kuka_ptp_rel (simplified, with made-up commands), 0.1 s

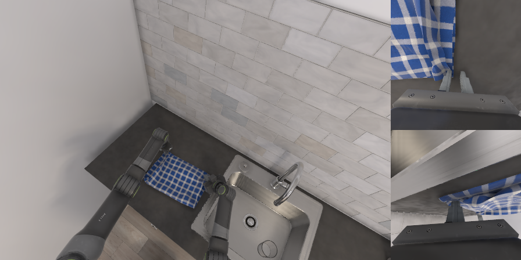R joints 60 -9 33 40 -59 -57, 722 107 191, 30 67 -68, -91 41 -1, 0. L joints 61 26 30 16 -87 -10, 716 407 189, 10 8 -99, 0 100 9, 20. Torso joints 761. Camera 313 -25 1267, 49 28 -83, 56 -83 6

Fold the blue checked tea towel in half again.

R: PTP_REL {A1 -0.29, A2 0.34, A3 0.53, A4 0.15, A5 -0.42, A6 -0.11}
R: GRIP(0.1)
L: PTP_REL {A1 0.02, A2 -0.01, A3 -0.05, A4 -0.01, A5 0.03, A6 -0.01}
